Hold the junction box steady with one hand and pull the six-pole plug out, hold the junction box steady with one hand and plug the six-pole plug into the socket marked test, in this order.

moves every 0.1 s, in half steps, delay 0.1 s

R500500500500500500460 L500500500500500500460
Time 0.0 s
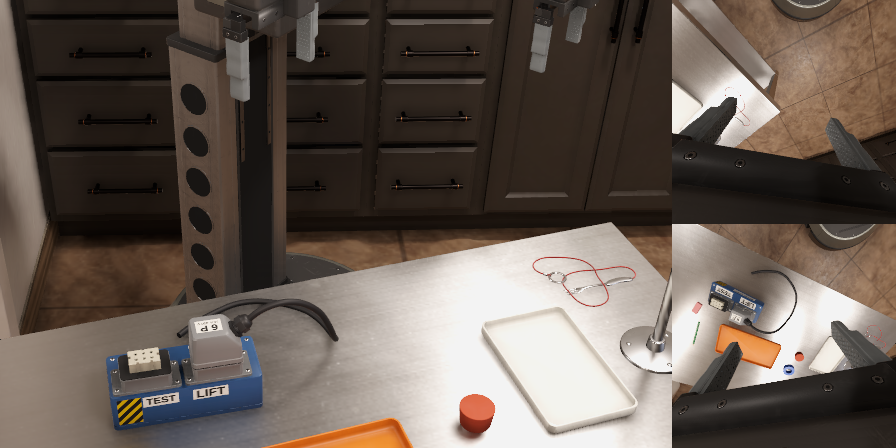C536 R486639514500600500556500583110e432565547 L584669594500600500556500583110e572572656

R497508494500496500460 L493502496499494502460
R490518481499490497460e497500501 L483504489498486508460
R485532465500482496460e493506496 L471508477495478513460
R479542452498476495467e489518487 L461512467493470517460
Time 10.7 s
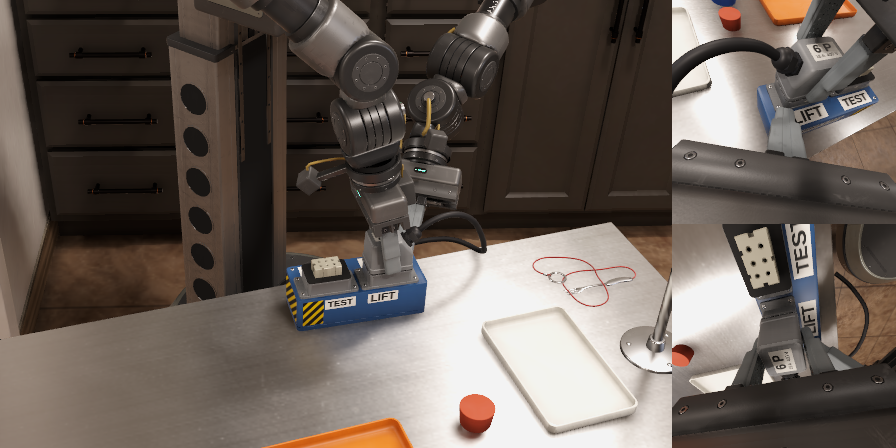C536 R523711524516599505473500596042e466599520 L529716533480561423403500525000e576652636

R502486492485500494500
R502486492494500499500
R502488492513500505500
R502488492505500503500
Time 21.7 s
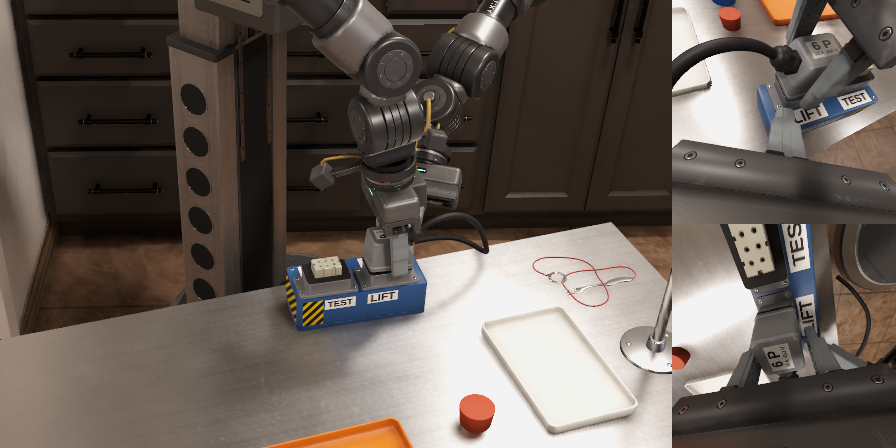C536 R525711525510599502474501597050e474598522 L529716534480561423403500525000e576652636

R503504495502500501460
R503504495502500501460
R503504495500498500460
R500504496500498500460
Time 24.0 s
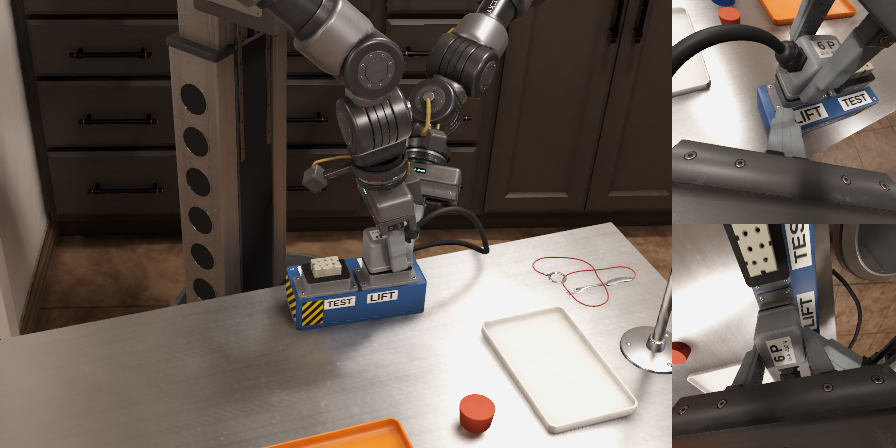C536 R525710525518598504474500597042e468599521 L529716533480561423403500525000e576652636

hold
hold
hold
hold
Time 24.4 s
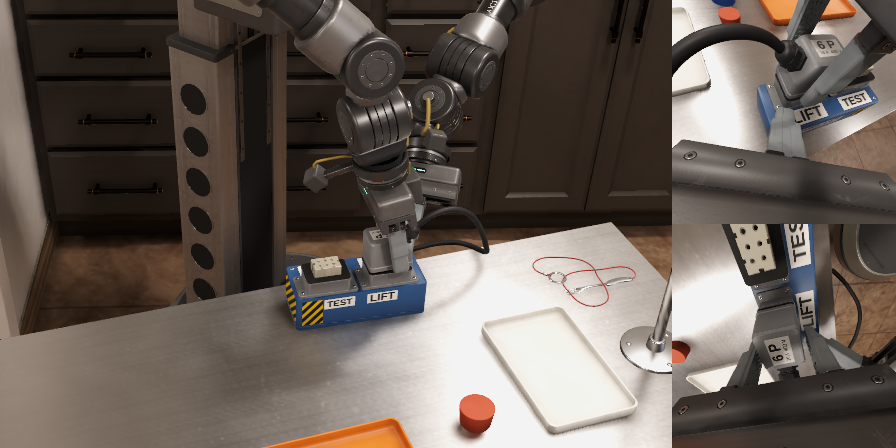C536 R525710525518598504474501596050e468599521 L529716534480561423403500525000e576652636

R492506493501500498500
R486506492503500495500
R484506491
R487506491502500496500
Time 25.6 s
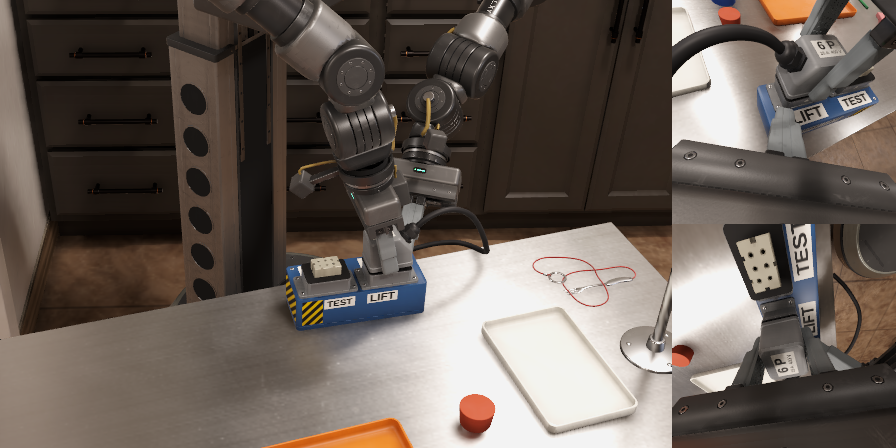C536 R522710524521598505474501596042e462600519 L529716533480561423403500525000e576652636

R501494498500500504490
R501484498501500507500
R501476498500500509500
R502472496499500506500
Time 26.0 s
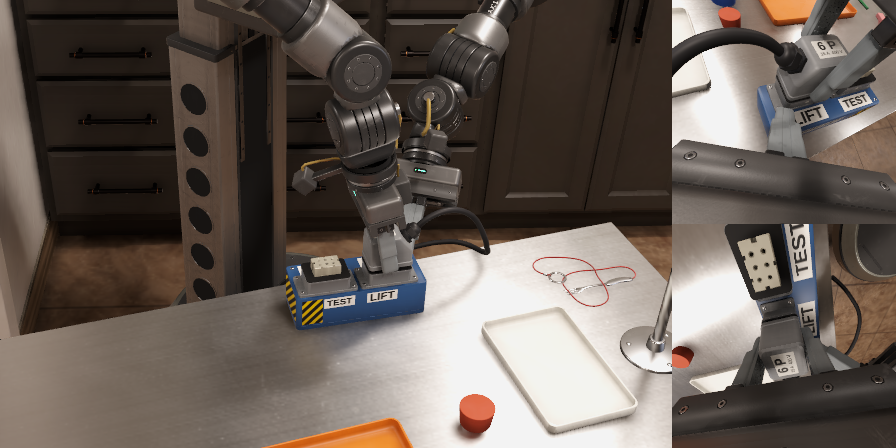C536 R522710524518598505474500597042e464599520 L529716533480561423403499525000e576652636

R501482498498500504500
hold
R504504493
hold
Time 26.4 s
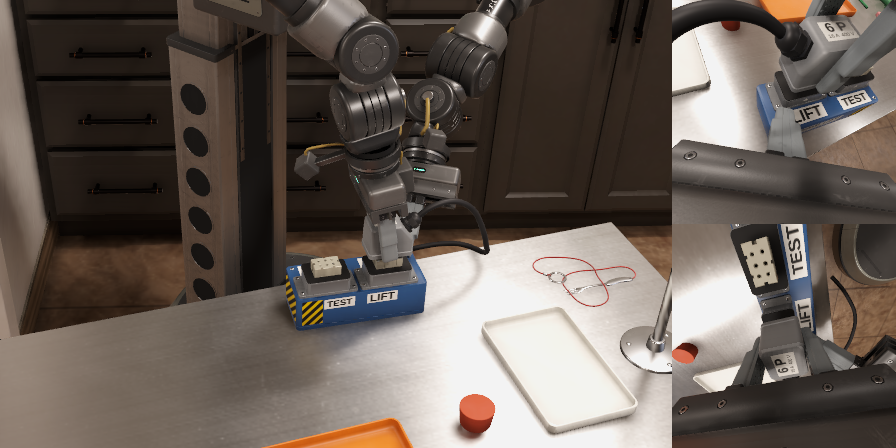C536 R522706525515599503474501597042e465596521 L528716534480561423403500525000e576652636

hold
R502502496
R503504495
R505506491
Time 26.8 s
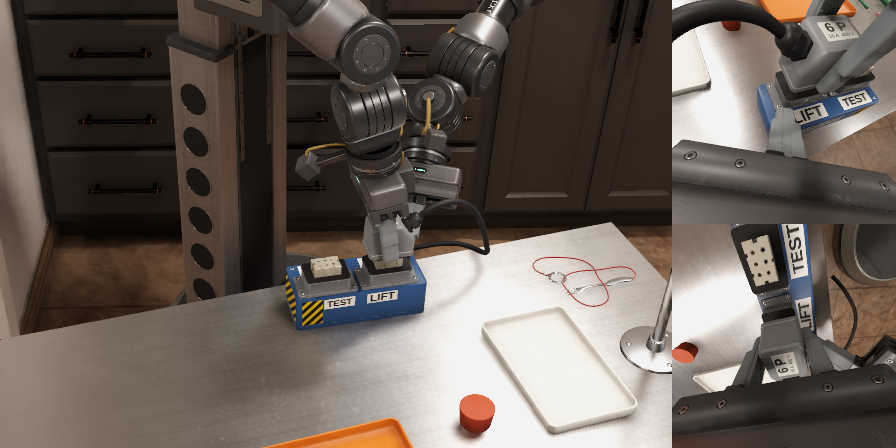C536 R522706525515599503474501597042e465596522 L529716534480561423403500525000e576652636

R505508491
hold
hold
hold
R484494491503500499500
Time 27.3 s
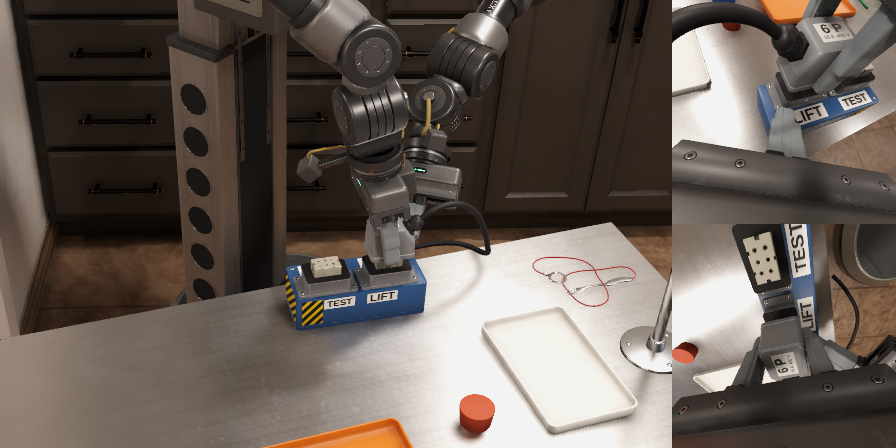C536 R522706524515599503474501597042e466596521 L529716534480561423403500525000e576652636

R465486485
R441486479505500498500
R425494475
R427504476
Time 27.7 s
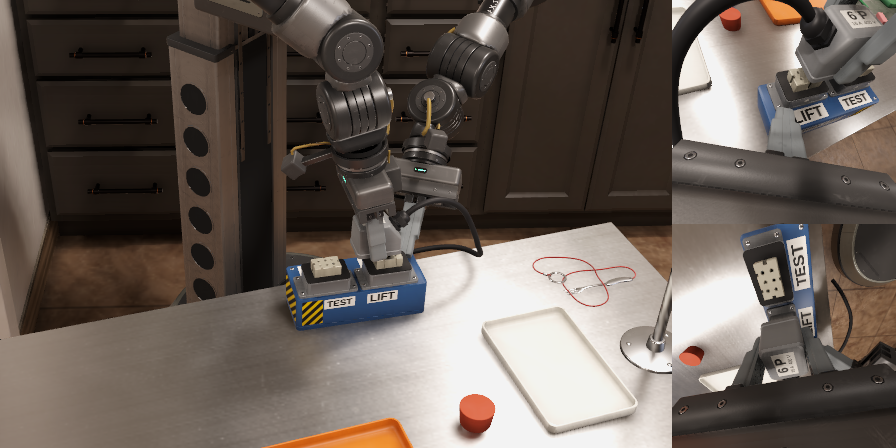C536 R516704522516599505474500597042e457595521 L529716534480561423403500525000e576652636

R441512479
R460518485502502501500
R476520489
R490514492
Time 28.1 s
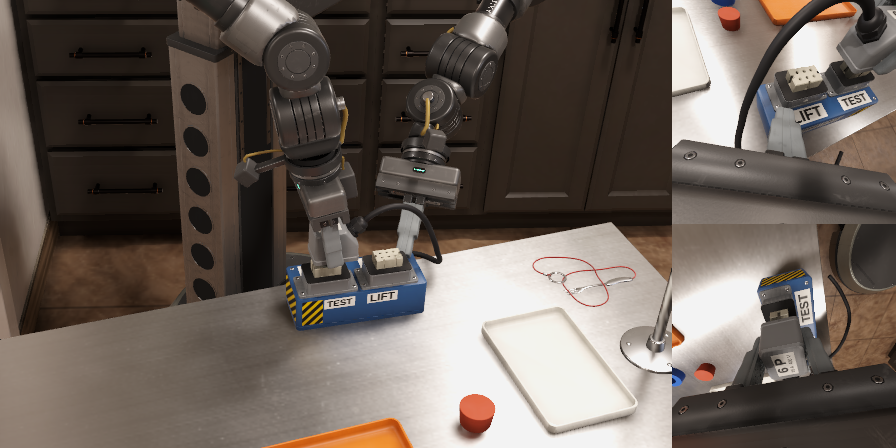C536 R503705519516598506474498597042e444598521 L528716534480561423403500525000e576652636

hold
hold
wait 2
R501506494500498500500
R502510492
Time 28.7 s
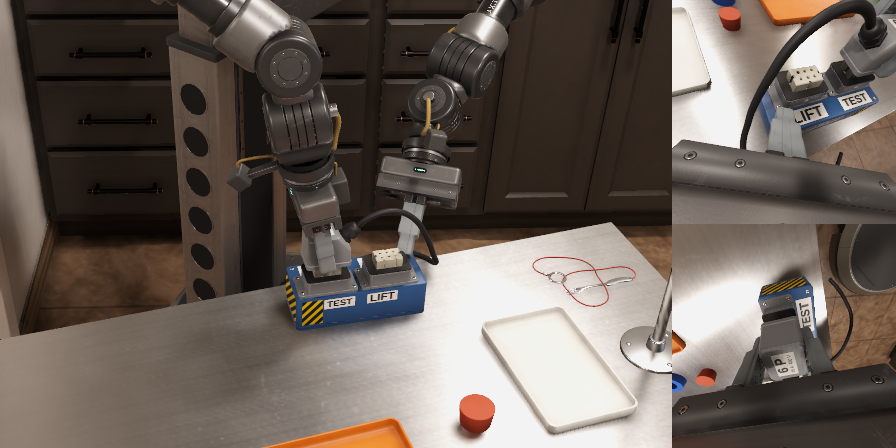C536 R502706519516599506474498597042e442599521 L529716534480561423403500525000e576652636

R503512495
R503512495
R503514495
R503516495
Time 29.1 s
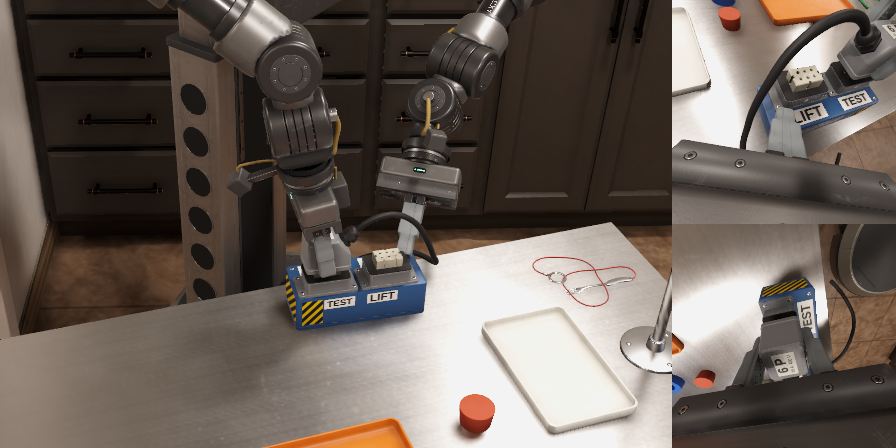C536 R502708519516599506474499596042e443600520 L529716534480561423403500525000e576652636

R501516494
R501514494
hold
R501512494
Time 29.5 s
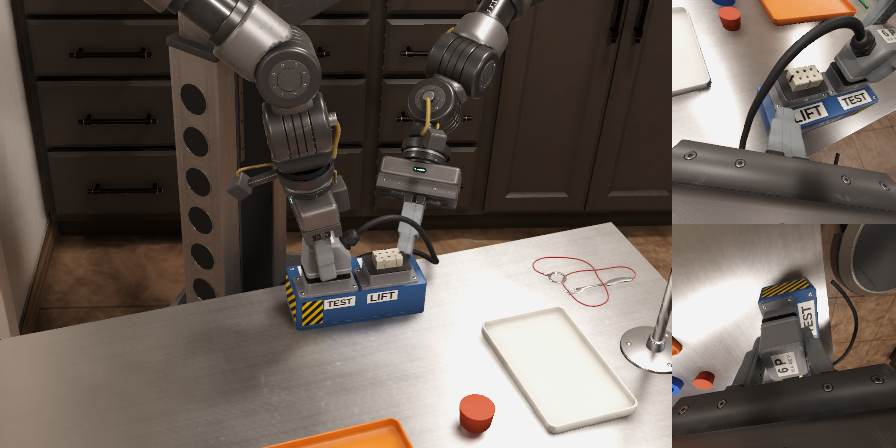C536 R502709519517598506474499596042e443601520 L529716534480561423403500525000e576652636

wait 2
R501518494
R501524494
R501526494
R501530494
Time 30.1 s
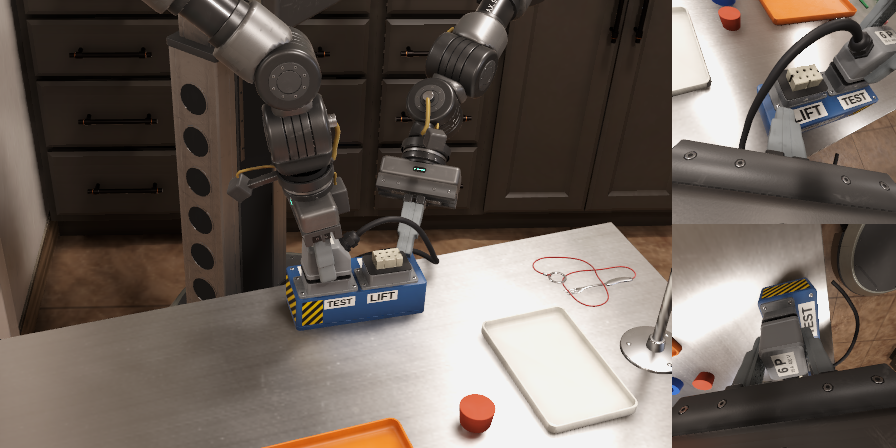C536 R502710519517598505474499597042e444601520 L529716534480561423403500525000e576652636

R501534494
R500534491
R499530493
hold
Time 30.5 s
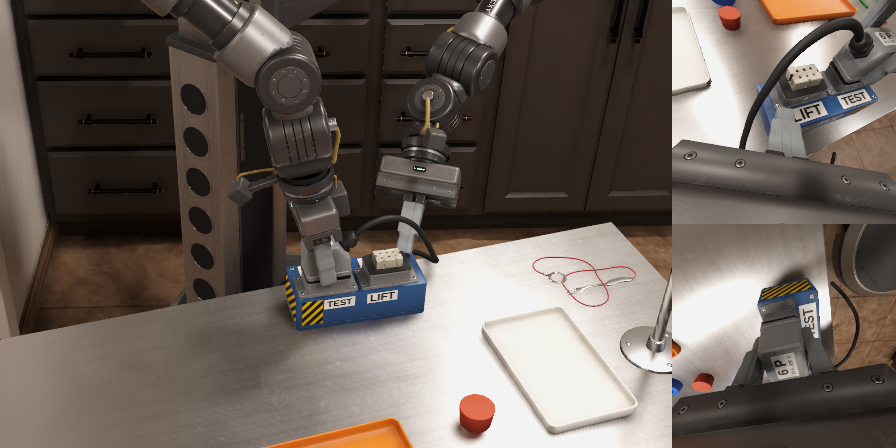C536 R502711519517598505474500597042e444602519 L529716534480561423403500525000e576652636

hold
hold
R498516495
R500508496504500502510
R499506497504500502508
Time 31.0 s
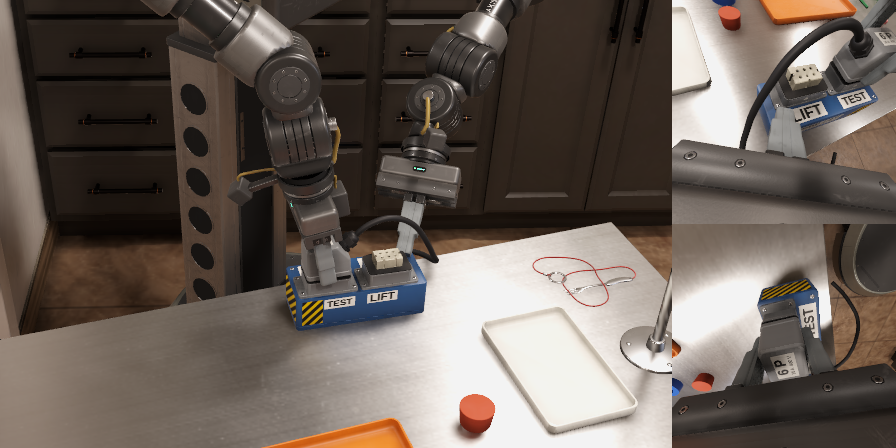C536 R502711519517598505474500597042e444602520 L529716534480561423403500525000e576652636

hold
R500506496
R501498494
R501466494498500512500
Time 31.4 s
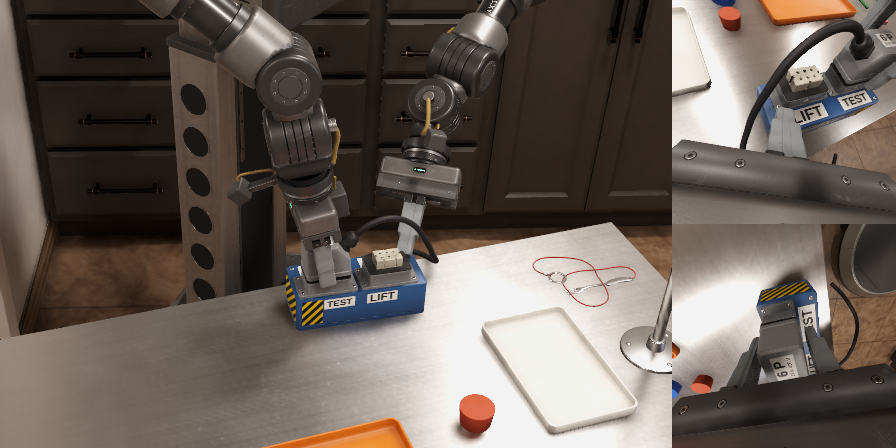C536 R501712519516599505474499597050e444602520 L529716534480561423403500525000e576652636

R501436494495500525500
R505428496495500527500
R505446496496500520500
R501472494
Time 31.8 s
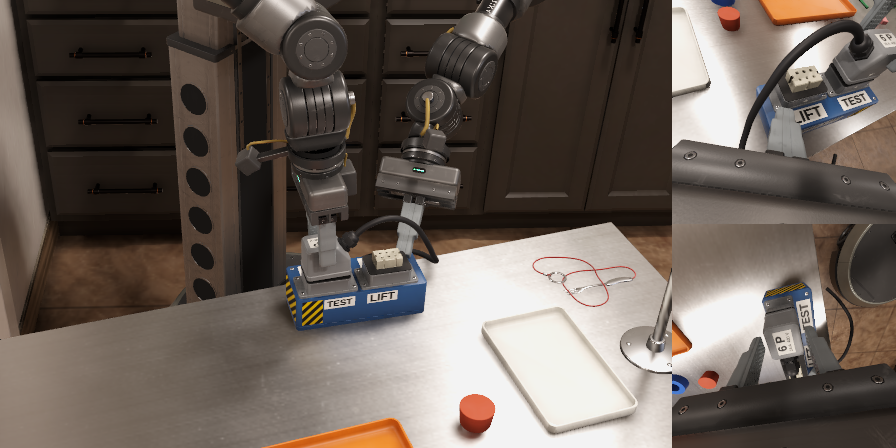C536 R501701519505600503474499597050e451592523 L529716534480561423403500525000e576652636

R499494493500500504500
hold
R501506494502500501460
R503504495500500500460
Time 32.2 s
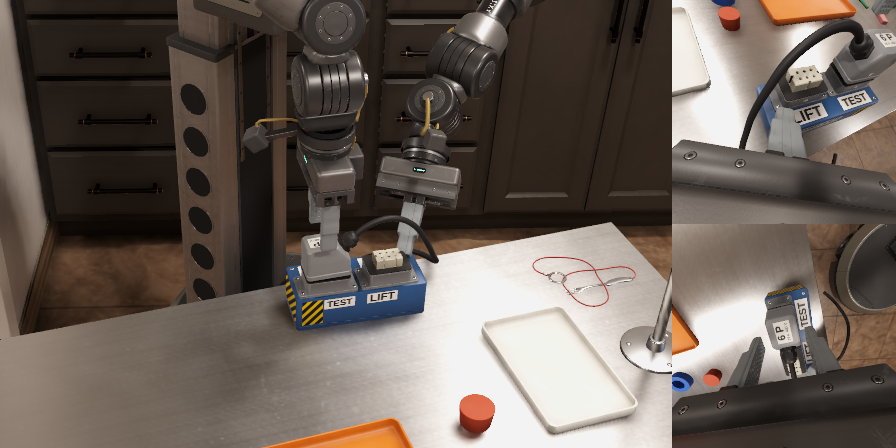C536 R501697519500600501474499597050e454588525 L528716533480561423403500525000e576652636

R503504495500500500460
R501506494500500500460
R501506494502500501468
hold
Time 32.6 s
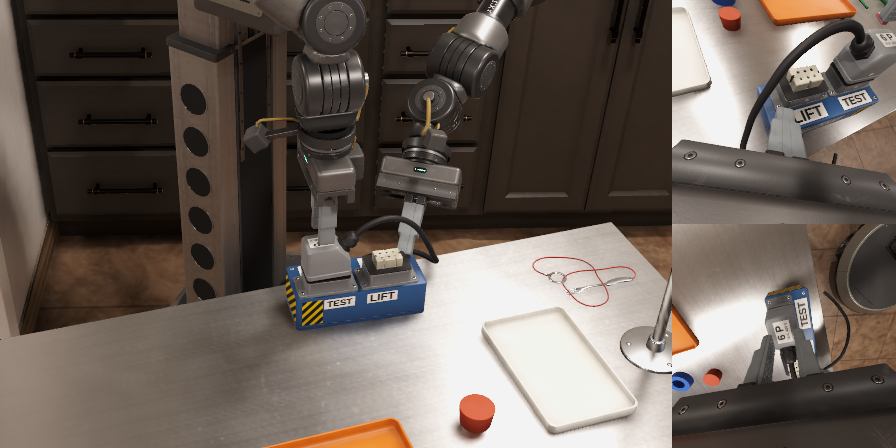C536 R501697519500600501474499597018e454588525 L529716534480561423403500525000e576652636

hold
hold
R503506495
R501514494
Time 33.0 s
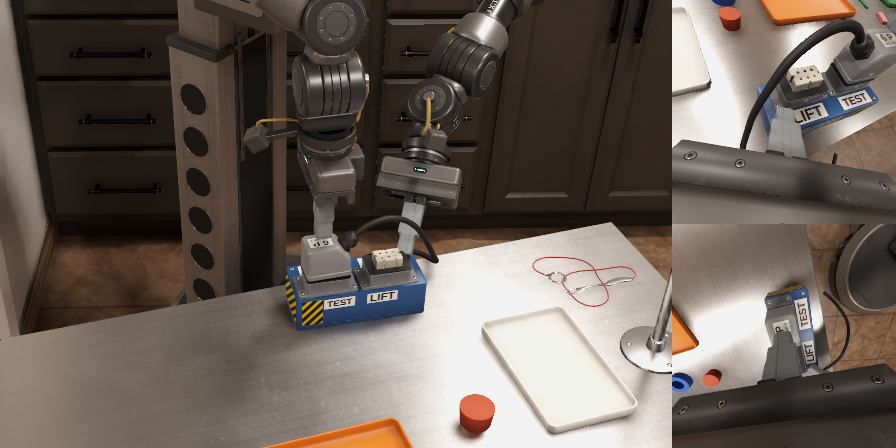C536 R501697519500600502474498597000e454588524 L529716534480561423403500525000e576652636

R501522494
R502530492
R504534493
R502536492
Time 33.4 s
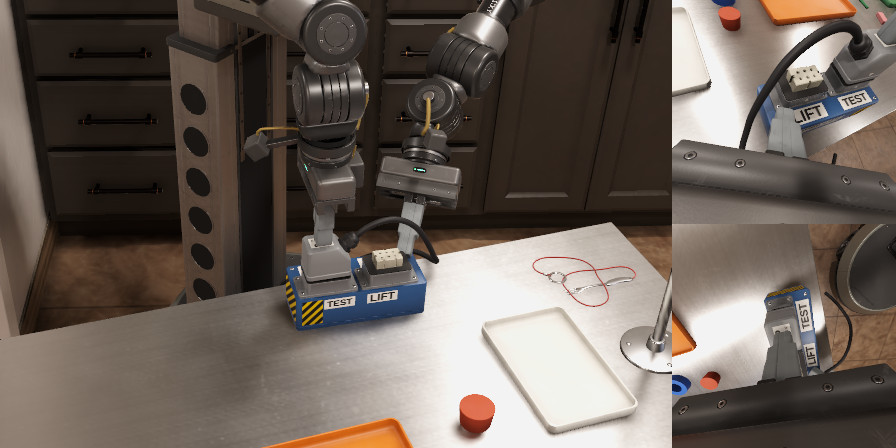C536 R502700518500600501474499597000e455590524 L529716534480561423403500525000e576652636

R499540493
R500540491
R499540490
hold
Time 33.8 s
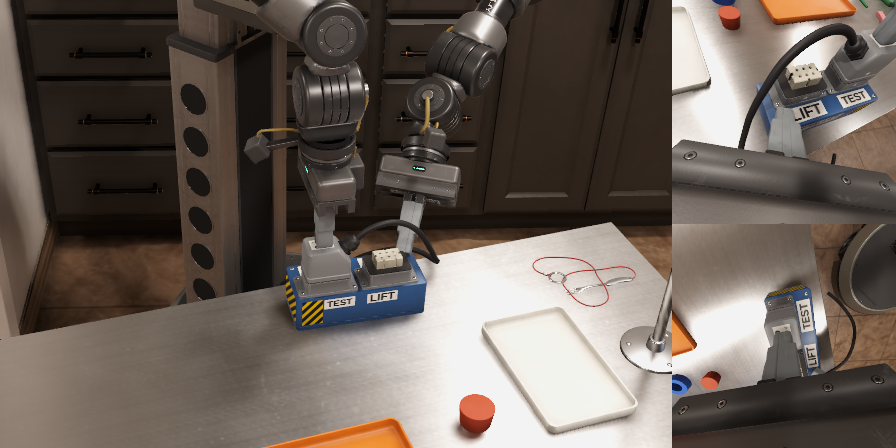C536 R502701519500600500474500597000e456591523 L528716535480561423403500525000e576652636

hold
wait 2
R498516495
R497496496504500502540
R497492496504500502540
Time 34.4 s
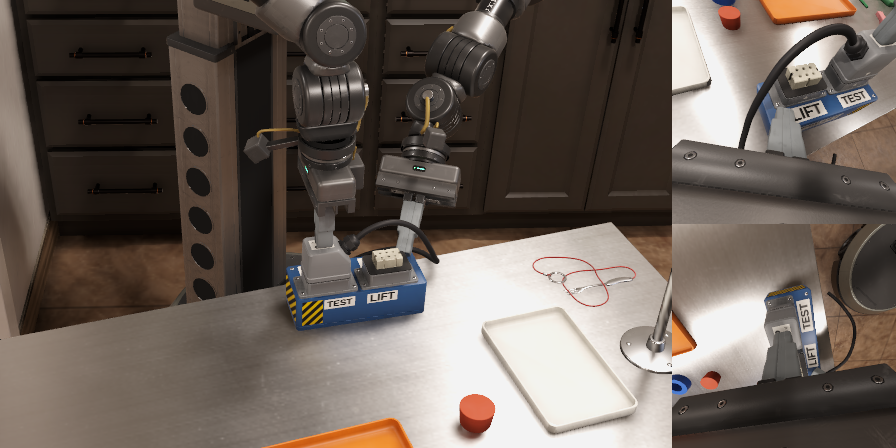C536 R502701519500600500474500597000e456591523 L529716534480561423403500525000e576652636

R499494497500500500540
R501498498500500500537
hold
hold
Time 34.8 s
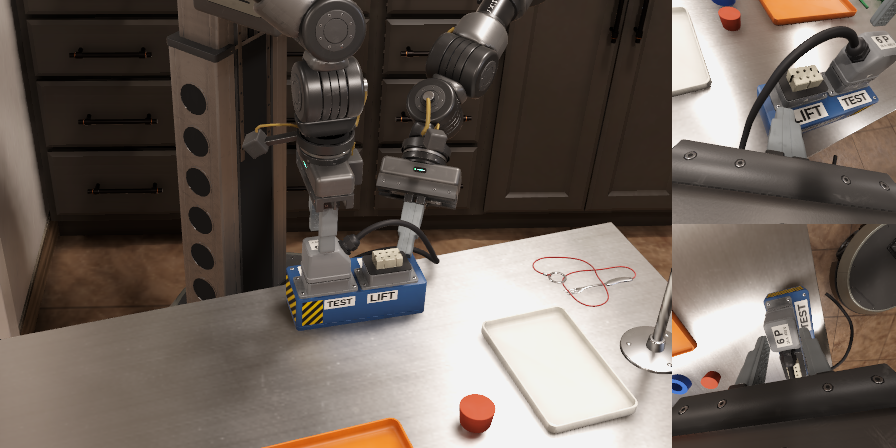C536 R501699519500600501474499597045e455589524 L529716534480561423403500525000e576652636

R504512493501500498500
R505536496503500490500
R506562497504500484500
R505566496505500482500
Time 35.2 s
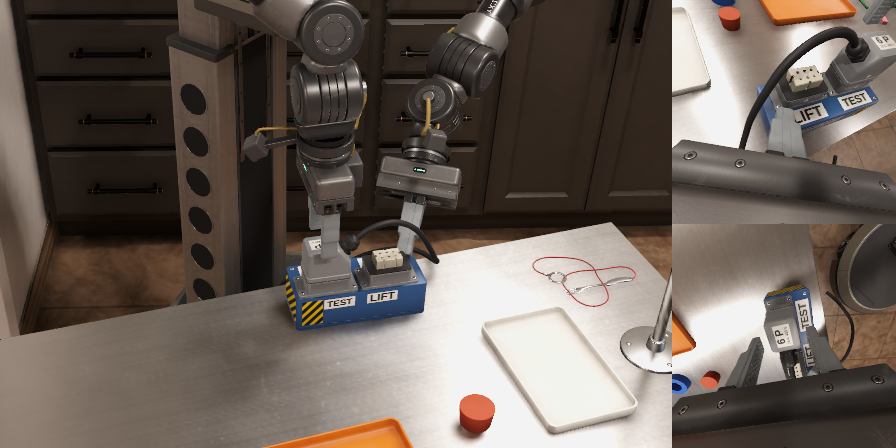C536 R501701519502600502474499597053e453591523 L529716534480561423403500525000e576652636

R504550493505500487500
R503526495
hold
hold
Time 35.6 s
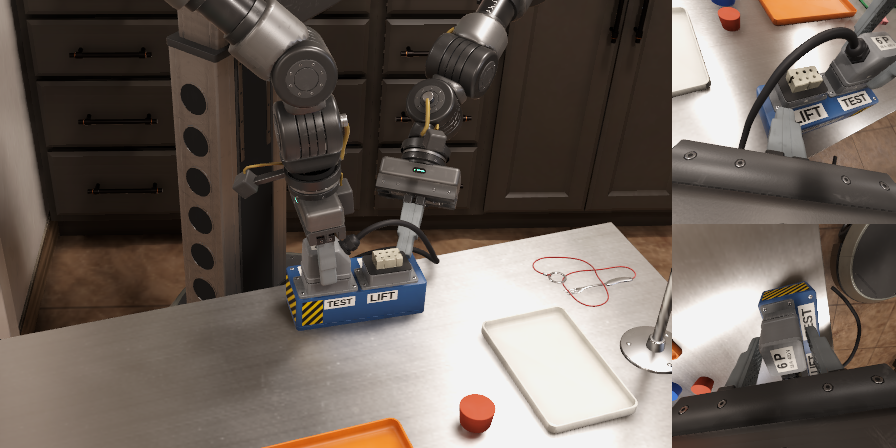C536 R502711519511599505474498597053e449599520 L528716533480561423403500525000e576652636

R503504495500500500460
R501504494500500500460
R501504494500500500460
R502504496502500501460
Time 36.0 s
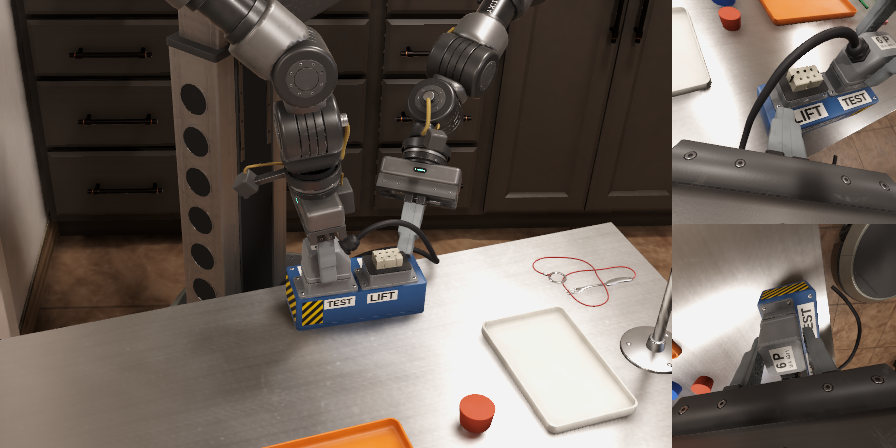C536 R502710519511599504474499597042e449599520 L529716534480561423403500525000e576652636

R502504496502500501490
R502502496502500501490
R502500496502500501490
R502498496
hold
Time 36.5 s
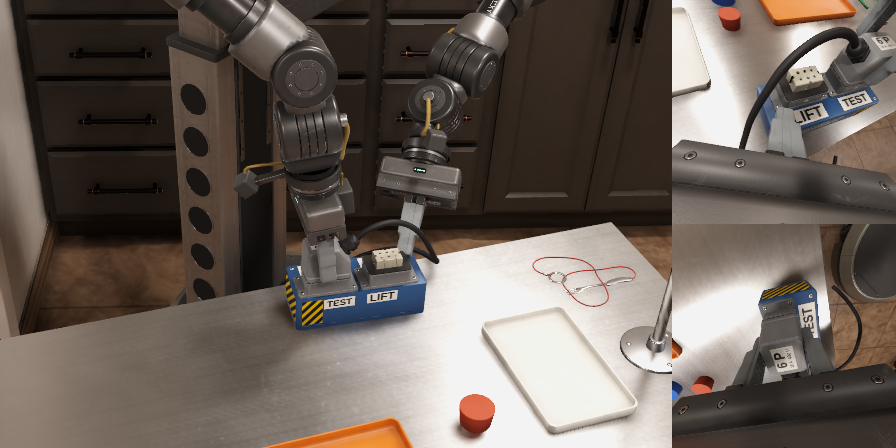C536 R502710519511599504474499597042e449599520 L529716533480561423403500525000e576652636

hold
hold
hold
R501496498 L503520506
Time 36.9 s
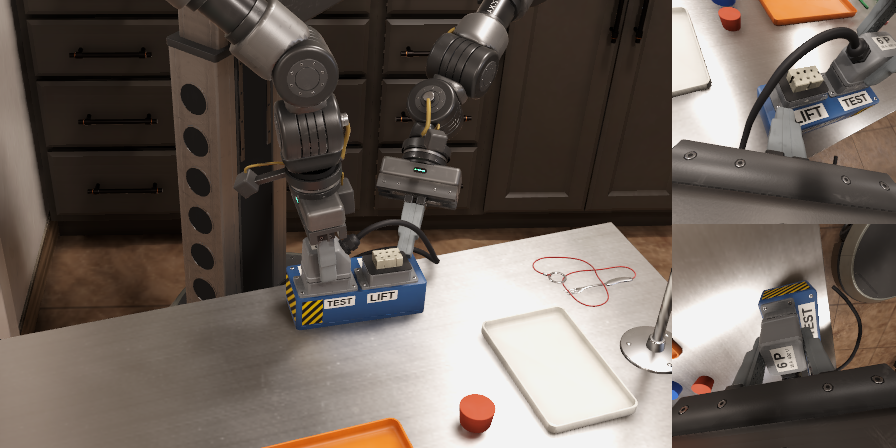C536 R502710519511599504474499597042e449599520 L529716533480561423403500525000e576652636

R499494502 L503500511
L507470520
L510436533
R490494497 L511414547
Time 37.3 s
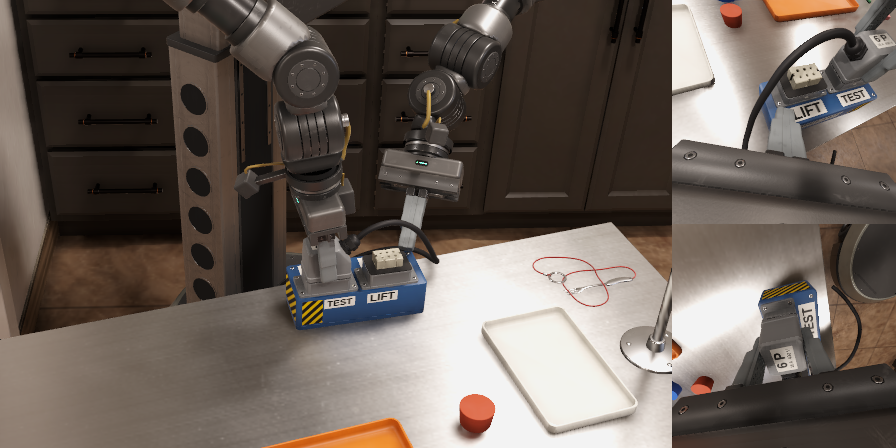C536 R502710518511599505474498597042e448599520 L530713536481564426403500525000e578649636

R481494489 L512412552
R465496472 L513422551
R452494455 L510438540
R435496444 L505464523
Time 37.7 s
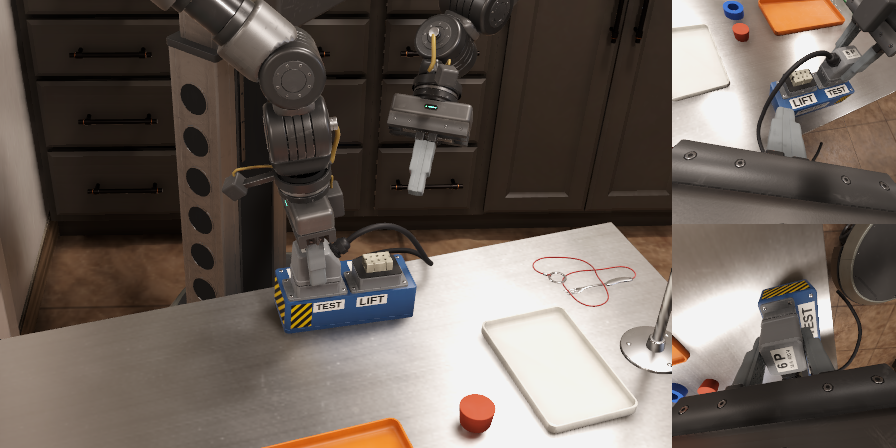C536 R497710515511599505473498596042e445599520 L532696546481564426403500525000e587637641

R427496437 L501484510
R427498437
R428498436
R427498437
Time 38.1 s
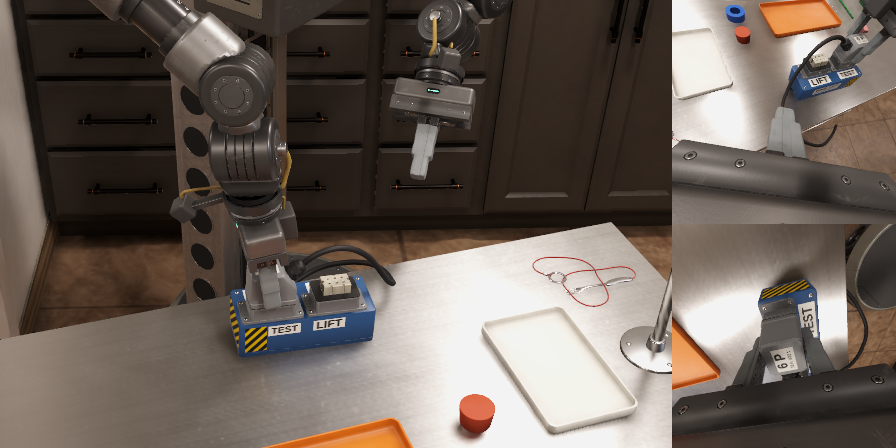C536 R483709502511599505474498596042e432603522 L532693548481564426403500525000e590633643

R425498436
R425498436
R425498436
R426498435499502502500
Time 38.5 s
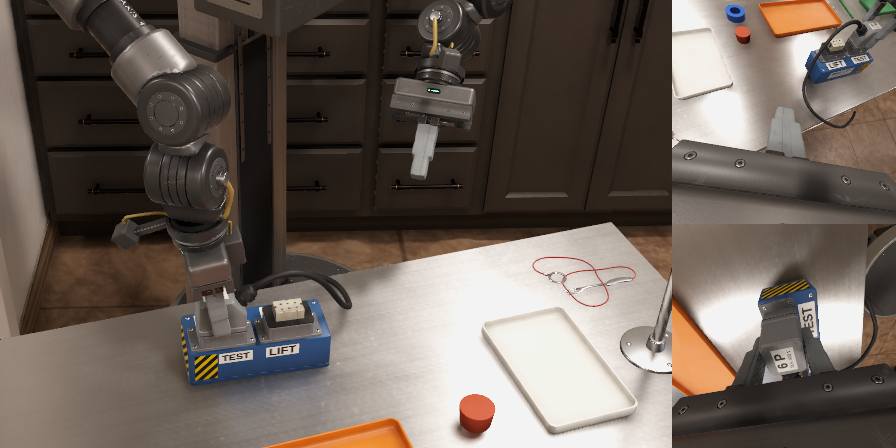C536 R468710489512599505474498596042e424606524 L532693548481564426403500525000e590633643

R427498437
R435498444
R445498451
R462500465
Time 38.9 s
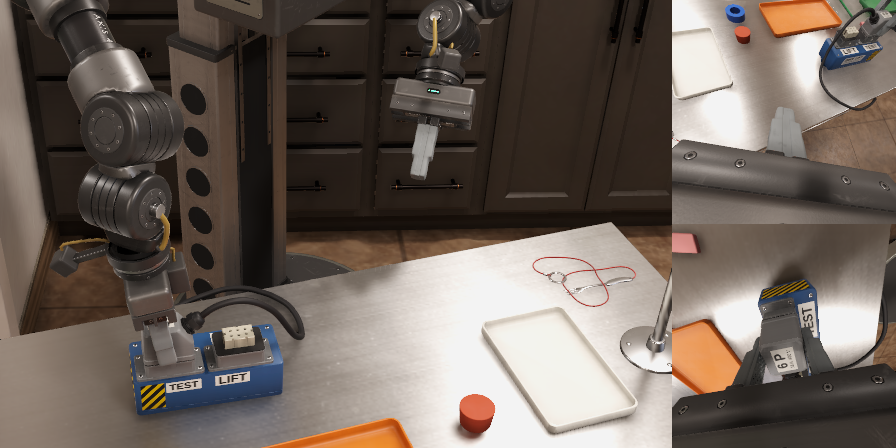C536 R455710477512599506474498597042e423608524 L532693548481564426403500525000e590633643

R474502477
R485500490
hold
R497498501
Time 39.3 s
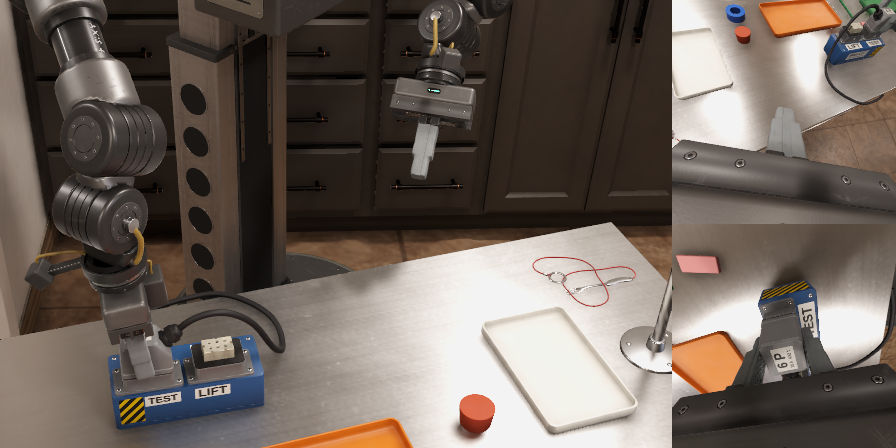C536 R450710472512599505474498597042e424609523 L533693548481564426403500525000e590633643

R499498502499500502500
hold
hold
hold
